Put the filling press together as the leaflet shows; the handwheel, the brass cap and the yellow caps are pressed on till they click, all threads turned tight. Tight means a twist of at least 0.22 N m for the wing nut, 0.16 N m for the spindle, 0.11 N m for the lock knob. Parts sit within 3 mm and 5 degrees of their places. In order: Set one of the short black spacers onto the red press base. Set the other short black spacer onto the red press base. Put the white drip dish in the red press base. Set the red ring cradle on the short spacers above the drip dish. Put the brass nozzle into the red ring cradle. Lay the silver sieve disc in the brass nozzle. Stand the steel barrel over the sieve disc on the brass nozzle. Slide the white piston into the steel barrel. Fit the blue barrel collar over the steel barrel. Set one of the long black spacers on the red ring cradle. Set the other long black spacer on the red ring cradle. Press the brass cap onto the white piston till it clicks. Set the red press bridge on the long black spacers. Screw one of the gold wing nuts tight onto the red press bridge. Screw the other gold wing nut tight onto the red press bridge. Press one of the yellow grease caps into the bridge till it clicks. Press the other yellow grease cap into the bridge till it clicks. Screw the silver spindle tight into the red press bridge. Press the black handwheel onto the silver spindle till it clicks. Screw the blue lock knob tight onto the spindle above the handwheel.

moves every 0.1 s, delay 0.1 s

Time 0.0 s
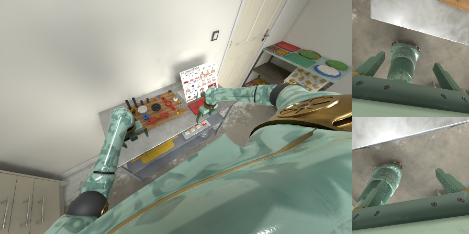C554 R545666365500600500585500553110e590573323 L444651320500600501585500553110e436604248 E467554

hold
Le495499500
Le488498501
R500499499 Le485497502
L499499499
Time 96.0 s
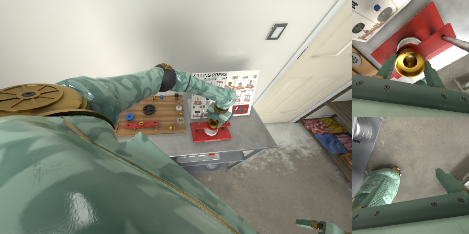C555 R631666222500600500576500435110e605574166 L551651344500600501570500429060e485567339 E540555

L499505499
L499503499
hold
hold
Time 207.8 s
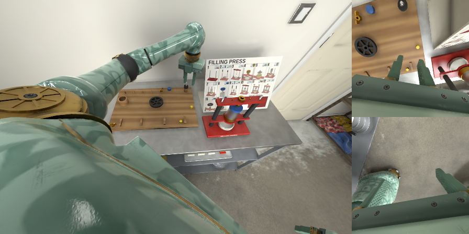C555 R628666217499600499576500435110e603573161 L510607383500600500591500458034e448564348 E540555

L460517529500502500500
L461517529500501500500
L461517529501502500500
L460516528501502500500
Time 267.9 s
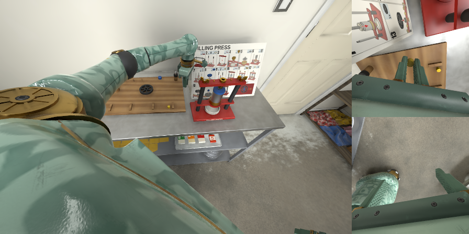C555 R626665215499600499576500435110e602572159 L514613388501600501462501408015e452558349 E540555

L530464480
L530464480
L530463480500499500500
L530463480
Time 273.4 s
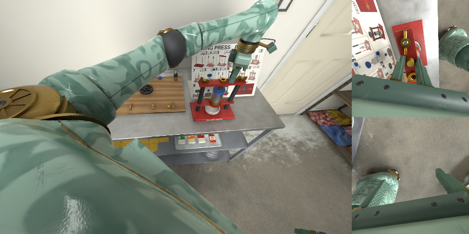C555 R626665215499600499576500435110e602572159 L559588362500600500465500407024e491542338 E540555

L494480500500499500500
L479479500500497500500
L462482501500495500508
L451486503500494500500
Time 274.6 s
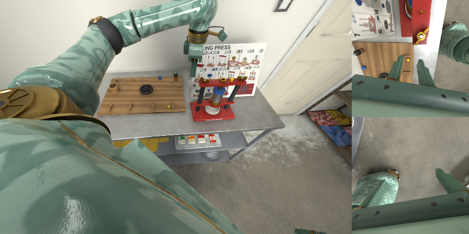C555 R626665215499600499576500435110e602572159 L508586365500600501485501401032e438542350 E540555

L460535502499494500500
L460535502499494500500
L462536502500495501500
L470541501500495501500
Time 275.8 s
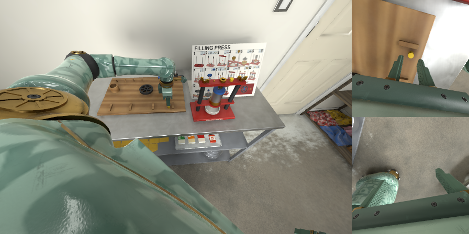C555 R626665215499600499576500435110e602572159 L486630367500600500504500400032e419558343 E540555

hold
hold
L500507499
L500514499
L500518499
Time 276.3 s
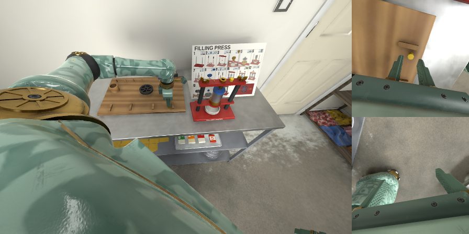C555 R626665215499600499576500435110e602572159 L486634366500600500504500400032e420559343 E540555

L500517499
L499513500
L500510500
L500505500
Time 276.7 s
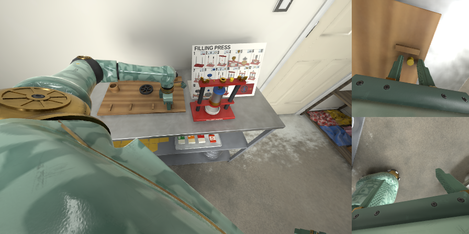C555 R626665215499600499576500435110e602572159 L486639366500600500504500400032e421562342 E540555

hold
hold
L500499499500500500468
hold
L500500500
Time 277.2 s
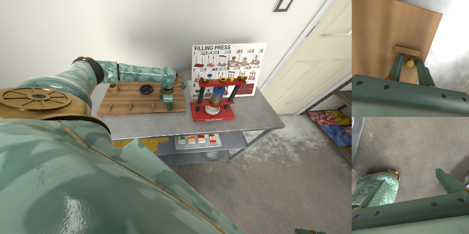C555 R626665215499600499576500435110e602572159 L486639366500600500504500400015e421562342 E540555

hold
hold
hold
L499490500
L500478500500501500500
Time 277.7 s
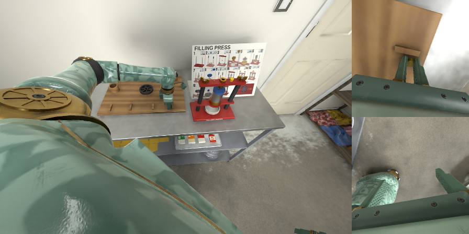C555 R626665215499600499576500435110e602572159 L486636366500600500503500400015e421562342 E540555

L501466499500503500500
L503459499499505500500
L507453499499506500500
L511451499500506500500
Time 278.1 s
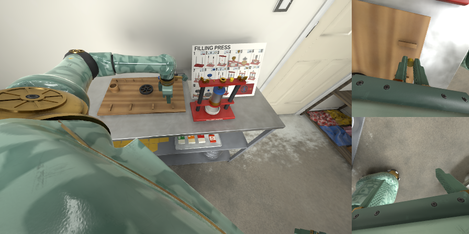C555 R626665215499600499576500435110e602572159 L489618366501600500496500400015e419555343 E540555

L516452498500506500500
L520454497499506500500
L525455497499506500500e521482510
L527458497500506500500
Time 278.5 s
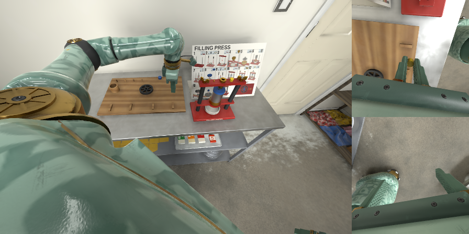C555 R626665215499600499576500435110e602572159 L496600365501600500488500401015e426548347 E540555

L529459497500506500500
L531461497500506500500
L535464496500506500500
L539470495500507500500
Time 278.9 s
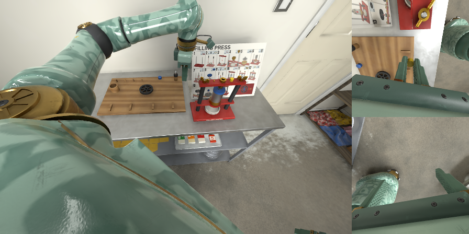C555 R626665215499600499576500435110e602572159 L510583364500600500479500402015e440540350 E540555

L544479495500507500500
L547488495500506500500
L546498496501506499500
L543504496501506499500
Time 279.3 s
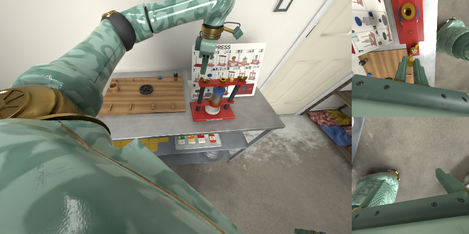C555 R626665215499600499576500435110e602572159 L530577361500600499469499405015e460536350 E540555

L531510497501504499500
L517512498501503499500
L506508499
hold
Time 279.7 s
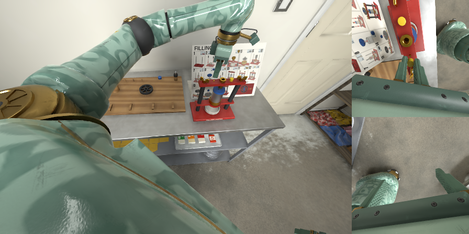C555 R626665215499600499576500435110e602572159 L540581360500600500464500407015e469539348 E540555

hold
L500501500
L500503500
L499504500
L499505500
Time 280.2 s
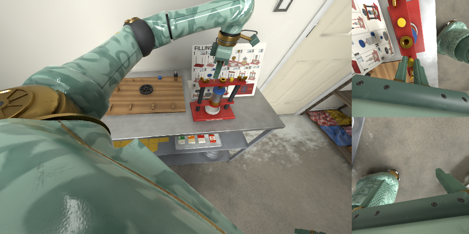C555 R626665215499600499576500435110e602572159 L540582360500600500464500407015e469540348 E540555

L499505500
L499505500
L499504500
L500504500
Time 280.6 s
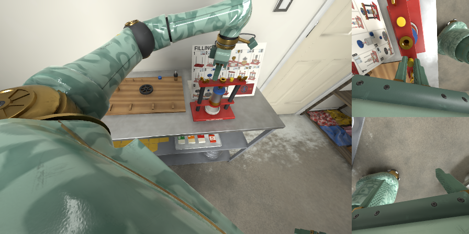C555 R626665215499600499576500435110e602572159 L539584361500600500464500407015e468541348 E540555

L500505500
L500505500
L499505500
L499505500
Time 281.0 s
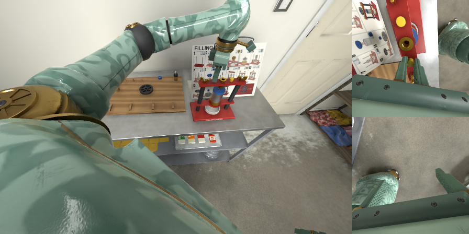C555 R626665215499600499576500435110e602572159 L539586361500600500464500407015e468543348 E540555

L500504500
L500503500
hold
hold
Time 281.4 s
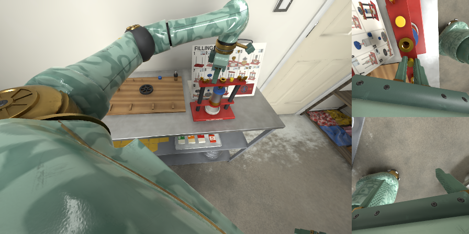C555 R626665215499600499576500435110e602572159 L540587361501600500464501407015e468543348 E540555

L499505500
L499508500
L499512500
L499515500499500501500
hold
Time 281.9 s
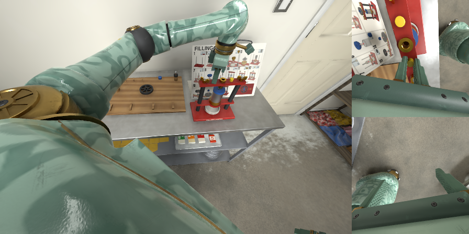C555 R626665215499600499576500435110e603572160 L540588361501600501464501407015e469544349 E540555

hold
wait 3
L499506500
L499500500
L499499500
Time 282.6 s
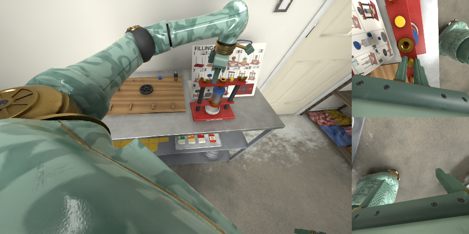C555 R626665215499600499576500435110e602572159 L539588361500600500464500407015e468543348 E540555

hold
hold
hold
hold
L499498500
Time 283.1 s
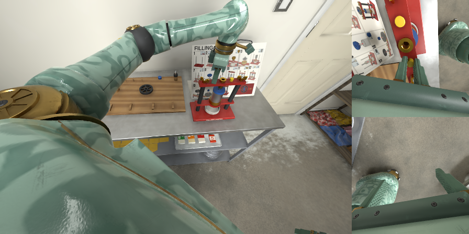C555 R626665215499600499576500435110e602572159 L539588360500600500464500407015e468543348 E540555

L499497500
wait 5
L499499500500500500510
L499500500500500500509
hold
L500501500
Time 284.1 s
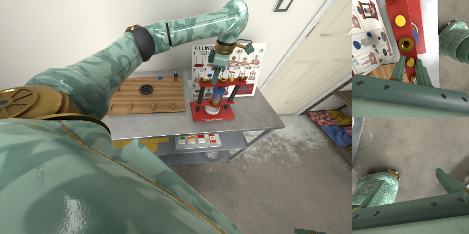C555 R626665215499600499576500435110e602572159 L539588361500600500464500407024e468543348 E540555

hold
hold
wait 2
L500491499
L499479500
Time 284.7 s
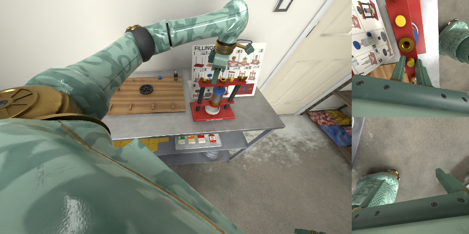C555 R626665215499600499576500435110e602572159 L539587361500600500464500407024e469542348 E540555

L493468502
L484465505500499500500
L471474511
L461488517
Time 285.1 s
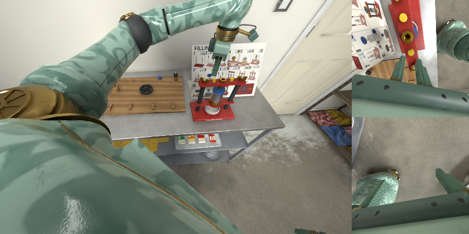C555 R626665215499600499576500435110e602572159 L532574364500600500465500406024e463534350 E540555

L459504522499499500500
L461516526499499500522e470516503
L465524527500499501500
L468528528
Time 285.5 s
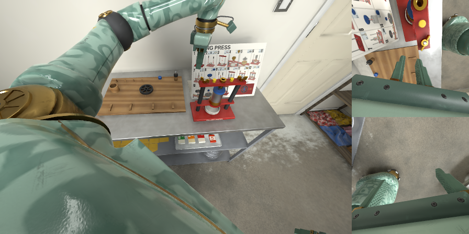C555 R626665215499600499576500435110e602572159 L516579374500600499466499406046e449540351 E540555

L470529528500499500500
L471530528
L471530528501499500500
L471531528
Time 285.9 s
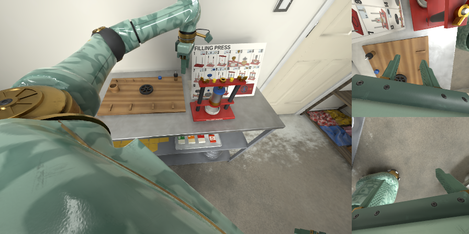C555 R626665215499600499576500435110e602572159 L503593387500600499467499405046e442548350 E540555

L471531528501499500500
L472530527
L473528526501499500500
L475526524
